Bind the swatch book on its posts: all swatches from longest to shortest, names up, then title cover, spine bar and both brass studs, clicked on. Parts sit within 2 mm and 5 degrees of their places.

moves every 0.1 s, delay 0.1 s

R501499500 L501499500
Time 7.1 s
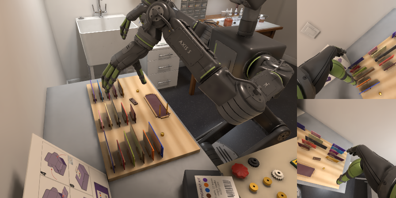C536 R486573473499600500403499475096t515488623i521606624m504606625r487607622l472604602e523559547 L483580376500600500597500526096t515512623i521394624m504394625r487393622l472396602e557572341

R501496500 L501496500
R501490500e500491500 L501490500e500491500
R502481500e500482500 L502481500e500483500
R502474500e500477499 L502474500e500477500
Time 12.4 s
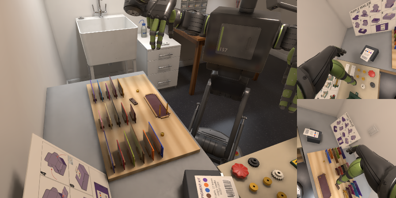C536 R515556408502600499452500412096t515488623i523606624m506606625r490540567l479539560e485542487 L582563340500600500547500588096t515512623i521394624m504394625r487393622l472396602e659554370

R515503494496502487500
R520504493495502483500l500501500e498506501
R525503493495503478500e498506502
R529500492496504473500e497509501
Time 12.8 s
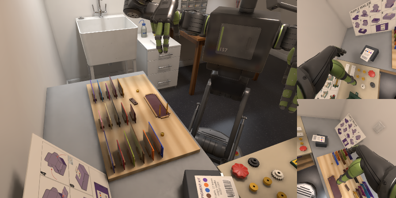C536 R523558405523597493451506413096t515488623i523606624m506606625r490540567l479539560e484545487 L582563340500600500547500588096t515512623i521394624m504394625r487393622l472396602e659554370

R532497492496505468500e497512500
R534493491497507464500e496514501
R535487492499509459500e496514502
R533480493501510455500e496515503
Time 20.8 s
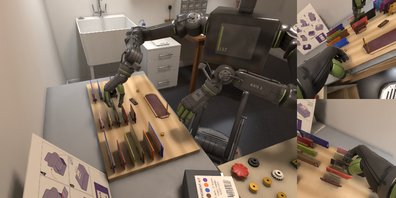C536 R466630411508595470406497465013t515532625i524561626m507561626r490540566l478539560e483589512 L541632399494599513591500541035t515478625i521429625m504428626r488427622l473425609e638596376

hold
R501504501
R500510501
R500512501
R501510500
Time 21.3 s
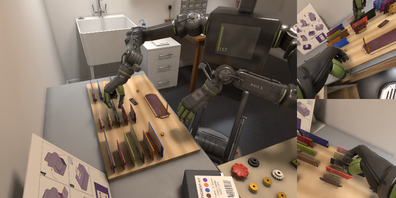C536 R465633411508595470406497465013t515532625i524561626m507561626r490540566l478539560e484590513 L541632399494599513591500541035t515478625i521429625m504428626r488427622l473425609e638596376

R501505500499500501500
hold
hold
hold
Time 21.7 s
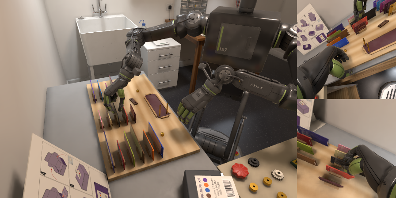C536 R465635411508595469406496465013t515532625i524561626m507561626r490540566l478539560e484590513 L541632399494599513591500541035t515478625i521429625m504428626r488427622l473425609e638596376

Rt500506500i500494500m500494500
hold
Rt500506500i500493500m500494500
Rt500505499i500494499m500494499
Rt500505499
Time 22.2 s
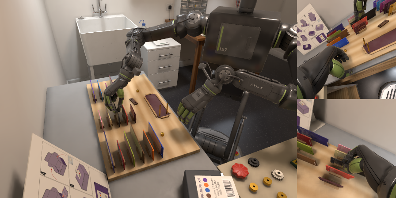C536 R465635411508595469406496465001t515538625i524554626m507555626r490540566l478539560e484590513 L541632399494599513591500541035t515478625i521429625m504428626r488427622l473425609e638596376

Ri499496499m500498499r500501499
Rt501509497i498495498m499496498r500500498l501500498
Rt501514494i497492496m499494496r500500497
R502496501t501514494m499493496r500500497l501500497
R502490501t501514495i498491497m499492496r500500497
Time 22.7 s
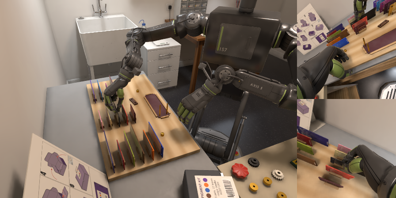C536 R465635411508595469406496465000t515540624i524553625m506554625r490540564l479539558e484590513 L541632399494599513591500541035t515478625i521429625m504428626r488427622l473425609e638596376

R501478501r500500497l501500498
R502466501r500500497l500500498
R504461501502500497500
R507464502504500493500t502515495m500494497r500500497l500500498
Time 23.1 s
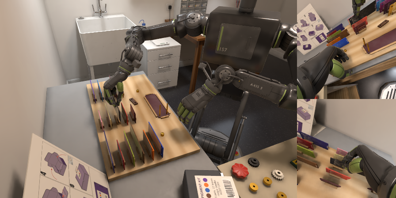C536 R466623412509595470406498465000t515539624i524552626m506553625r490540561l479540555e483587512 L541632399494599513591500541035t515478625i521429625m504428626r488427622l473425609e638596376

R513475504506501487500
R519488506508501481500r500501497l500501498
R522497507510501476500
R523500508511501475500
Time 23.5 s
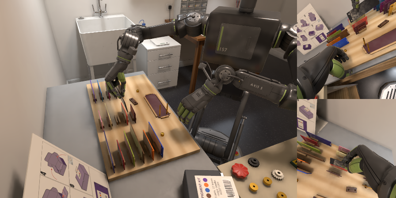C536 R474617414534592480409526468000t515540624i524552626m506554625r490540558l478540553e482586507 L541632399494599513591500541035t515478625i521429625m504428626r488427622l473425609e638596376

R524501508511501474500m499493497r500501499l500501498
R525501508511501474500
R525502509511501475500
R525502509511501475500r500502499
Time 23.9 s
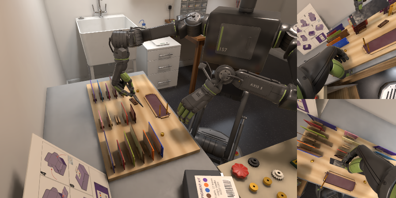C536 R485617418566575493426563476000t515540624i524552626m506554626r490541557l478541551e482588501 L541632399494599513591500541035t515478625i521429625m504428626r488427622l473425609e638596376

R524503509511501475500
R525503509511501475500e501505489
R525505509511501475500e501503494
R525506509511501476500e501504494
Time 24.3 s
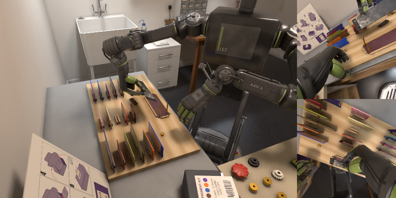C536 R496618422589546502455589490000t515540624i524552626m506554626r490543556l478541551e483590498 L541632399494599513591500541035t515478625i521429625m504428626r488427622l473425609e638597376

R525511509510501478500
R524519509508500481500
R520520507506500485500
R515516505505500490500
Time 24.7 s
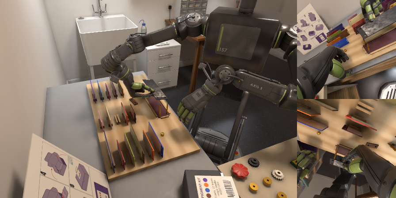C536 R506624426598518505482598502000t515540624i524552626m506554626r490543556l478541551e484595498 L541632399494599513591500541035t515478625i521429625m504428626r488427622l473425609e638597376

R509509503503500494500
R505503502
hold
hold
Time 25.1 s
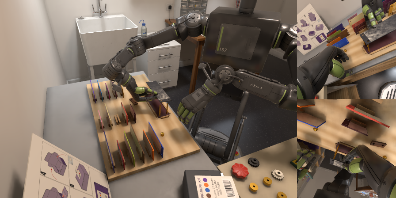C536 R508627427599513506487599504000t515540624i524552626m506554626r490543556l478541551e485597498 L541632399494599513591500541035t515478625i521429625m504428626r488427622l473425609e638597376

R501499500
hold
hold
R501499500
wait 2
R501502500502501500500
R500505499504501500500
R499508499505501499500
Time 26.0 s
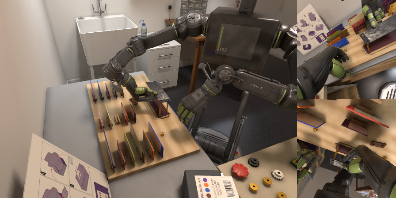C536 R508628426599512505487599506000t515540624i524552626m506554626r490543556l478541551e485597496 L541632399494599513591500541035t515478625i521429625m504428626r488427622l473425609e638597376

R499508499504501499500
R500508500503500500500
R501506501502500502500
R502503501504500503500
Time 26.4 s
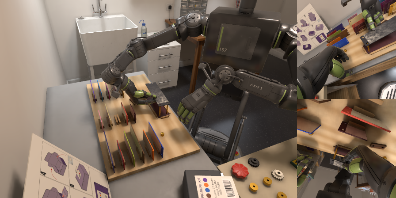C536 R507632426599511505488599512000t515540624i524552626m506554626r490543556l478541551e486599494 L541632399494599513591500541035t515478625i521429625m504428626r488427622l473425609e638597376

R502500500505500504500e498493495
R501498499503500503500
hold
R501499501
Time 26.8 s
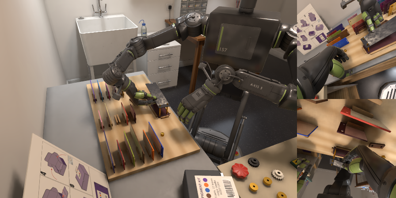C536 R507632426599515506484597517000t515540624i524552626m506554626r490543556l478541551e485597493 L541632399494599513591500541035t515478625i521429625m504428626r488427622l473425609e638597376

hold
hold
hold
R502502501501500500500
R502505501502501500500m500492496
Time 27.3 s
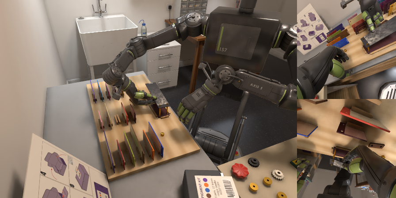C536 R507633426599515506484597517000t515540624i524552626m506554626r490543556l478541551e485597493 L541632399494599513591500541035t515478625i521429625m504428626r488427622l473425609e638597376

R502509501502501501500
R502510501502501501500
R502509501502501501500
R502507501502501501500
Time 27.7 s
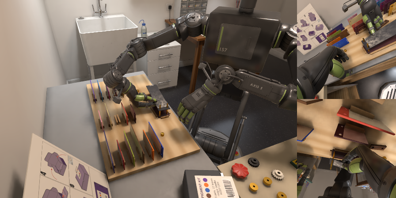C536 R508637426599516505483596520000t515540624i524552626m507554626r490543556l478541551e486598493 L541632399494599513591500541035t515478625i521429625m504428626r488427622l473425609e638597376

hold
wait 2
Rt501507498i499496499m500496498
Rt499500500i500499500m500499500
Rt500498500i500502500m500502500
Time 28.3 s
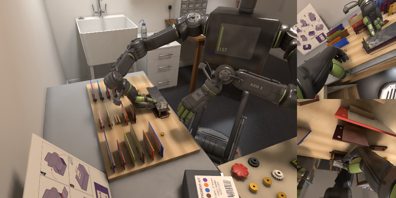C536 R508638426599516505483596521000t515539625i524552626m507554626r490543556l478541551e486598493 L541632399494599513591500541035t515478625i521429625m504428626r488427622l473425609e638597376

Rt500496500i500505500m500504500
Rt501493499i501511500m500507499r500499502l500499501
Ri500508500m499507499r500497503l501497503
Rt500497500m499503500r500498506l501498505
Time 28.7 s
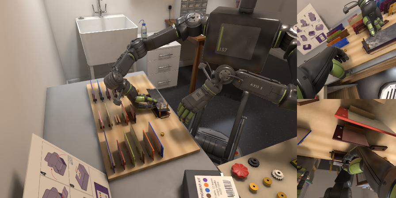C536 R508638426599516505483596521011t515534624i525559626m507560626r490542557l478541551e486598493 L541632399494599513591500541035t515478625i521429625m504428626r488427622l473425609e638597376

Rr500499504
R501500501t500501500r500500503
Ri500499500r500500502l500501503
R500499502m500500499l500500504
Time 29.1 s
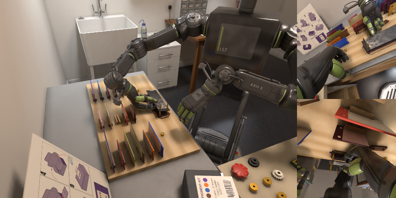C536 R508639426599516505483596521014t515532624i524561626m506561626r490540562l479539556e486598493 L541632399494599513591500541035t515478625i521429625m504428626r488427622l473425609e638597376

R499499503500500501500r500500502
R496499507500500502500r500500502
R492498511499500503500m501501500r500500502
R488496514498500505500r500500502
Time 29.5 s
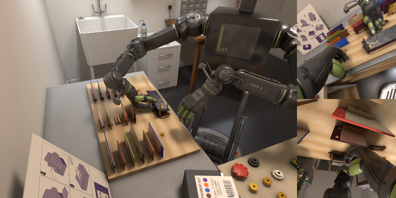C536 R506639428598518505481596521013t515533624i524560626m506561625r490540564l478539560e485597495 L541632399494599513591500541035t515478625i521429625m504428626r488427622l473425609e638597376

R485495515497500508500
R484491513495500513500m500499500
R485485508493500518500
R487480503492500522500
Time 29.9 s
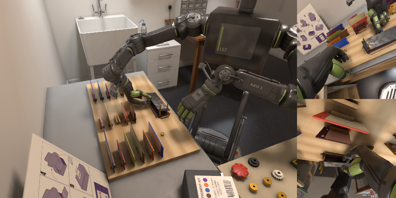C536 R499637434594533503467593516013t515533624i524560626m507561625r490540566l478539560e483592504 L541632399494599513591500541035t515478625i521429625m504428626r488427622l473425609e638597376

R491477500491500523500
R494478499492500520500
R497484499495500514500
R499491500497500508500
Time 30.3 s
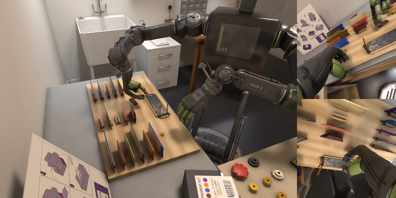C536 R494629433580560497440580505013t515533624i524560626m507561625r490540566l478539560e482585510 L541632399494599513591500541035t515478625i521429625m504428626r488427622l473425609e638597376

hold
R501498500
hold
hold
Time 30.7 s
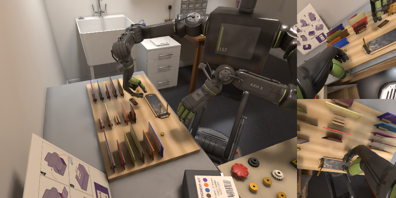C536 R494628433577564496437577504013t515533624i524560626m507561625r490540566l478539560e482585511 L541632399494599513591500541035t515478625i521429625m504428626r488427622l473425609e638597376

R501498491498499504500
R501497480496498508500
R502495463493496513500
R503494450491494518500
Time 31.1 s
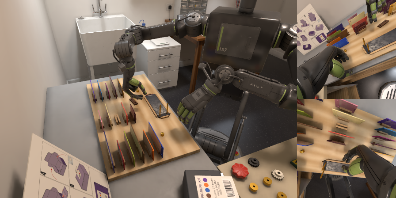C536 R493628425570571494429570497013t515533624i524560626m507561625r490540566l478539560e482587505 L541632399494599513591500541035t515478625i521429625m504428626r488427622l473425609e638597376

R503494441489494522500
R503493438488494524500e505504454
R503493438488493524500e507501454
R503494438488493523500
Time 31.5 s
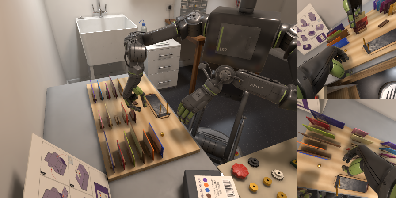C536 R493626398544589487411541480013t515533624i524560626m507561625r490540566l478539560e484589485 L541632399494599513591500541035t515478625i521429625m504428626r488427622l473425609e638596376

R503496439488494523500
R503497442488494523500
R502503451489494520500
R502509461491495516500
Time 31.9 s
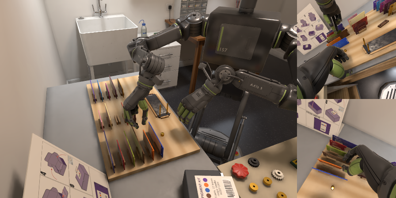C536 R493625373517595475406508467013t515533624i524560626m507561625r490540566l478539560e490591468 L541632399494599513591500541035t515478625i521429625m504428626r488427622l473425609e638597376

R501511475494497511500
R501509487496499506500
R501505495
R501501499499500501500
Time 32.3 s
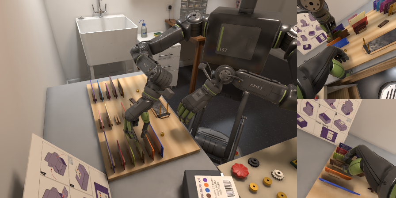C536 R493629366508595470407497465013t515533624i524560626m507561625r490540566l478539560e493593464 L541632399494599513591500541035t515478625i521429625m504428626r488427622l473425609e638597376

hold
hold
hold
R502505501e500500500
R502511501e501502500
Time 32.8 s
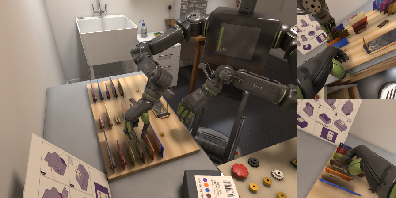C536 R493630366507595469407496465013t515533624i524560626m507561625r490540566l478539560e493593464 L541632399494599513591500541035t515478625i521429625m504428626r488427622l473425609e638597376

R501513501
R502511501
R502506501
R501501500
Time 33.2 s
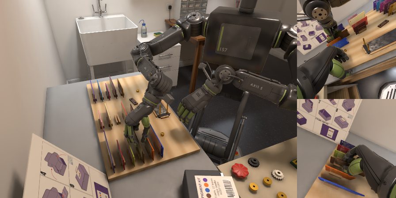C536 R493635366507595470407496465013t515533624i524560626m507561625r490540566l478539560e493595465 L541632399494599513591500541035t515478625i521429625m504428626r488427622l473425609e638596376

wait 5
R501498501
hold
hold
hold
Rt500504500i500494499m500496500
hold
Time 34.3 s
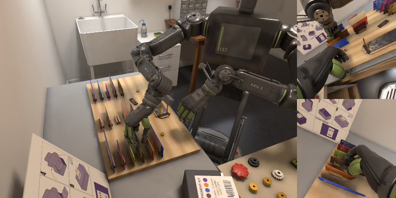C536 R493635366507595469407496465013t515533624i524560626m507560625r490540566l478539560e493595465 L541632399494599513591500541035t515478625i521429625m504428626r488427622l473425609e638596376

Ri500494499m500495500
Rt500504500i500496500m500495500
Ri500496500m500495500
Rt500504500i499501500m500495500
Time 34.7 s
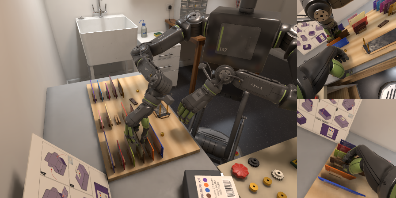C536 R493635366507595469407496465002t515537624i524554625m507555625r490540566l478539560e493595465 L541632399494599513591500541035t515478625i521429625m504428626r488427622l473425609e638596376

Rt500501500i499499500m499499500
Rt501506498i499497499m499497498r500500499l500500499
Rt501511496i499493498m499495497r500500497l501500497
Rt501513495i498493497m499493496
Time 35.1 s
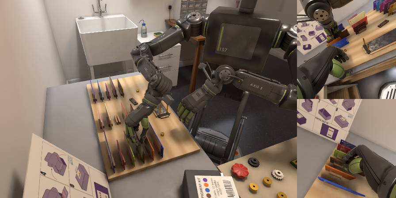C536 R493635366507595469407496465000t515539624i524553626m506554625r490540565l479539559e493595465 L541632399494599513591500541035t515478625i521429625m504428626r488427622l473425609e638596376

Rr500500497
Rt501513495i498493497m499492496r500500497l501500497
hold
Rr499500497
